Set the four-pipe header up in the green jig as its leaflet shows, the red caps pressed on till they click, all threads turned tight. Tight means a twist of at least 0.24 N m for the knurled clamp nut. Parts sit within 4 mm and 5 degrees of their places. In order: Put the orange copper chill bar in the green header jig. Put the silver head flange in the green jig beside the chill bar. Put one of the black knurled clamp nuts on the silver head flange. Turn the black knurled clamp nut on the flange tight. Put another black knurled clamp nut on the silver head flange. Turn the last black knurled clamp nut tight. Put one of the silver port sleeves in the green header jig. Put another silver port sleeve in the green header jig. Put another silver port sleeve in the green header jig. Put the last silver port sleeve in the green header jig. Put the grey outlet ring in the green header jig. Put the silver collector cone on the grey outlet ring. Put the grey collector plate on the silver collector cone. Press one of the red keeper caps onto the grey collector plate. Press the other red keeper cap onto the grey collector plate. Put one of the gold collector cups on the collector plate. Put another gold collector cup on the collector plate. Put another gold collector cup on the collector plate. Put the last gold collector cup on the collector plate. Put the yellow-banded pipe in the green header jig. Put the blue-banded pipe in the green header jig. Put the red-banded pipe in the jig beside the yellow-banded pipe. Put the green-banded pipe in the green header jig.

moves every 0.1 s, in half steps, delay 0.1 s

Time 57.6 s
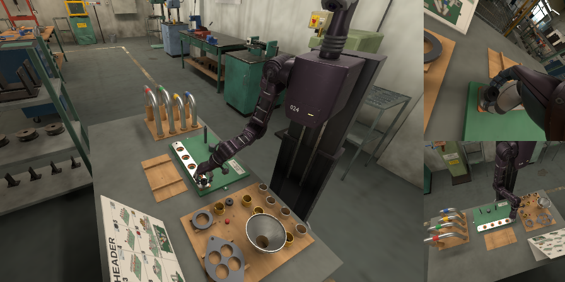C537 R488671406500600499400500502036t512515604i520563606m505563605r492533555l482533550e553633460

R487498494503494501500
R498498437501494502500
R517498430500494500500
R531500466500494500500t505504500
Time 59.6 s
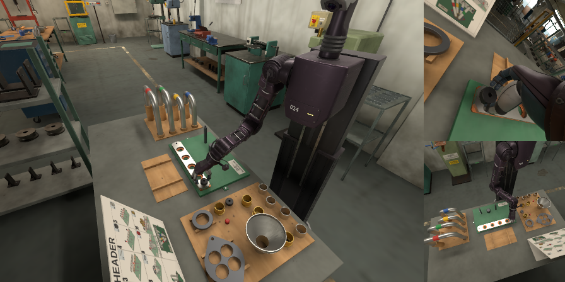C537 R487671402501600500402501481038t511513604i520563605m505563606r492533555l482533550e549633462

R521500544500494500500
R493500583500494500500e499478584
R470502569500494500500
R464502522500494500500
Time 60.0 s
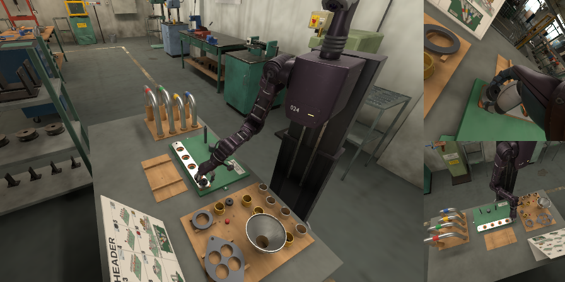C537 R489671410500600500403500477038t513515604i521567605m505564606r492533555l482533550e550630473

R486500455500494500500
R513498416500494500500
R535498433500494500500
R537498479500494500500
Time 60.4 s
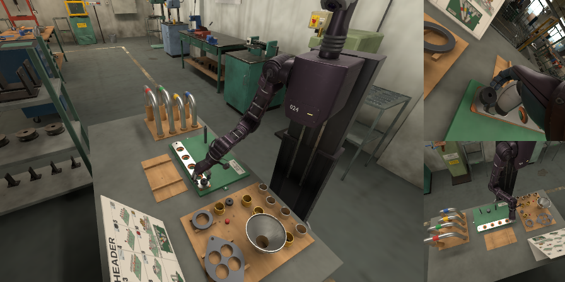C537 R488671402500600500404500473038t511513604i520563605m505563606r492533555l482533550e548632465

R514502545500494500500
R486500582500494500500
R465500565500494500500
R464500518500494500500
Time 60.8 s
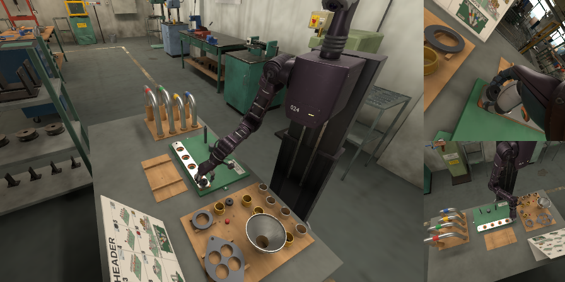C537 R489671410500600500405500469038t513515604i521567605m505564606r492533555l482533550e548629475

R488500455500494500500e474506469
R519500417503494501500e490516443
R540500437503494501500
R540498482500494500500
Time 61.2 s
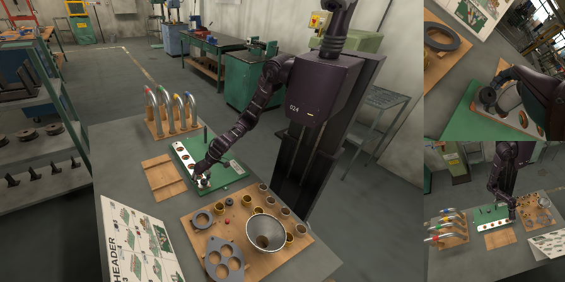C537 R488671402500600500406500465038t510513604i520563605m505563606r492533555l482533550e546631468

R512500545500494500500
R479500579498494501500
R457500563500494500500
R461502517500494500500
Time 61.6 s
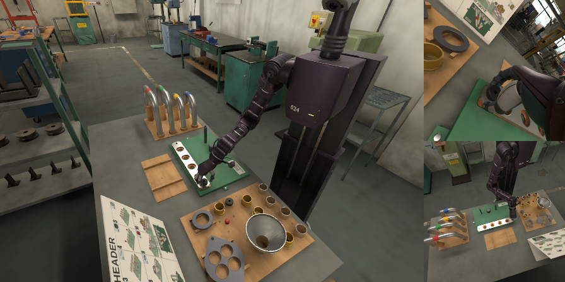C537 R488671410500600500408500461038t513515604i521567605m505564606r492533555l482533550e545627478

R492500453500494500500
R527500419500494500500
R547498440500494500500
R541498486500494500500
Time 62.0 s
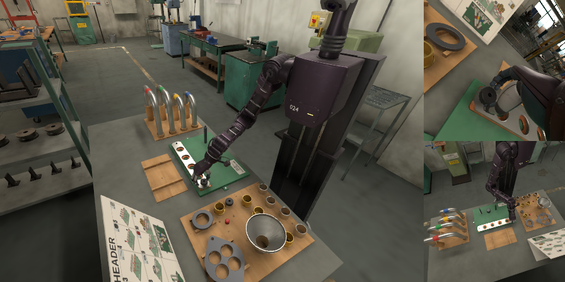C537 R488671402500600500410500457038t510513604i520563605m505563606r492533555l482533550e544630470

R506500546500494500500
R471500578500494500500
R452500559500494500500
R461502513502494499500
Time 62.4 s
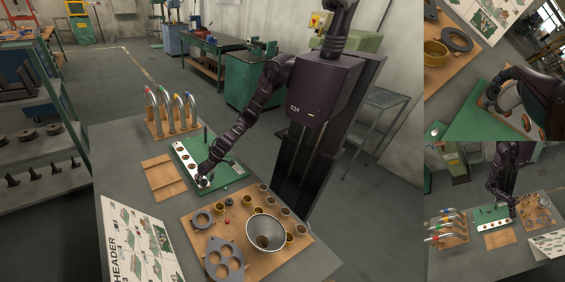C537 R488671410500600500412500453038t513515604i521566605m505564606r492533555l482533550e543626480

R496500453500494500500
R534500422501494502500e500520448
R551498442501494502500
R542498488500494500500
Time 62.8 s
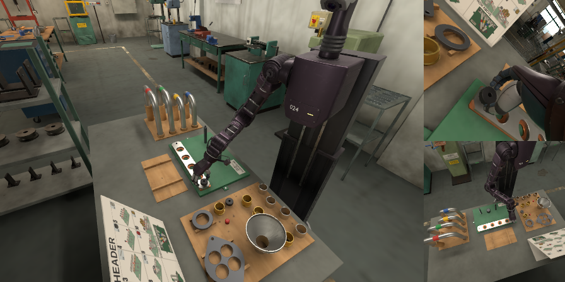C537 R489671402500600500414500449038t510513604i520563605m505563606r492533555l482533550e542628473

R501500547500494500500
R465502576500494500500
R449500554500494500500
R461500510500494500500
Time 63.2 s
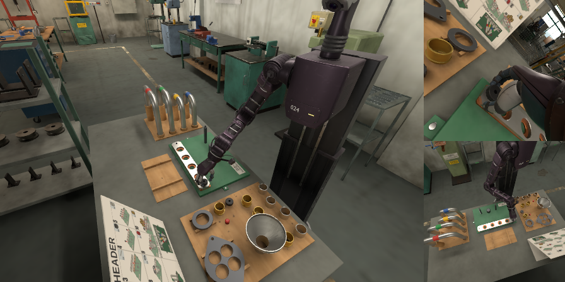C537 R488671410500600500416500446038t513515604i521567605m505564606r492533555l482533550e539623482

R501498452500494500500
R540500425500494500500
R552500448500494500500
R542498492500494500500
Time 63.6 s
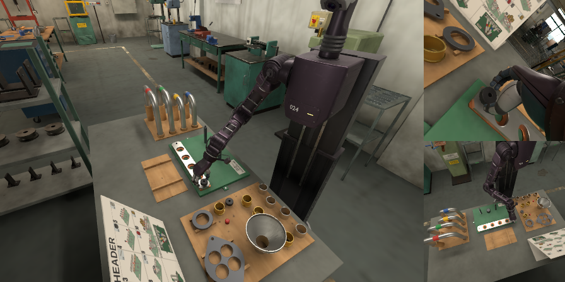C537 R489671402500600500418500442038t511513604i520563605m505563606r492533555l482533550e540626475

R499500548500494500500
R461502572500494500500
R444502550500494500500
R458502505502494499500
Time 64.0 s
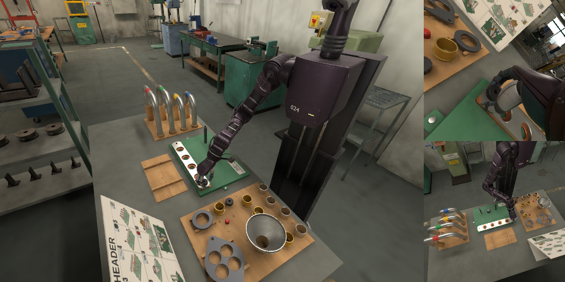C537 R488671410500600500421500439038t513515604i521567605m506564606r492533555l482533550e537621484

R503498453500494500500
R545498429501494502500
R560498453501494502500
R543498497500494500500
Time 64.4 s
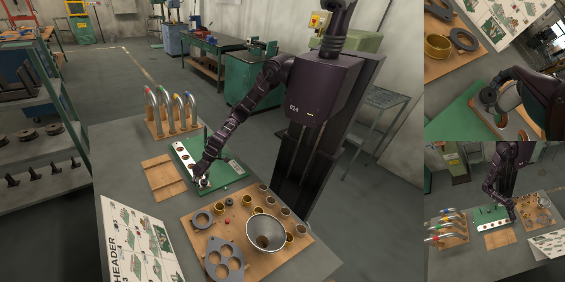C537 R489671402500600500424500435038t511513604i520563605m505563606r492533555l482533550e538625478

R496502545500494500500
R454502569
R451500557500498500500
R476500529
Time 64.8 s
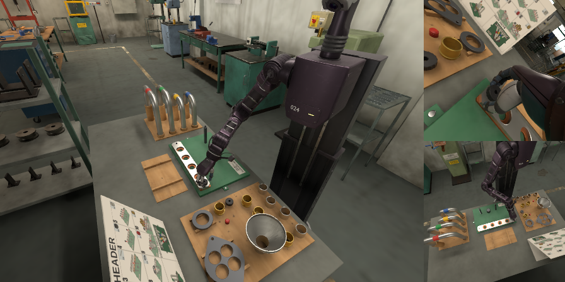C537 R487671410500600500426500433038t513515604i521567605m506564606r492533555l482533550e535620486

hold
hold
hold
hold
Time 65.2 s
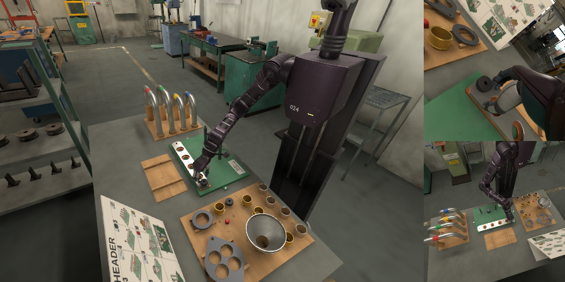C537 R486671412500600500426500432035t513515604i520563605m505563606r492533555l482533550e535619487

R487500487500498500500
R482500471500494500500
R512500445500494500500
R551500435500494500500
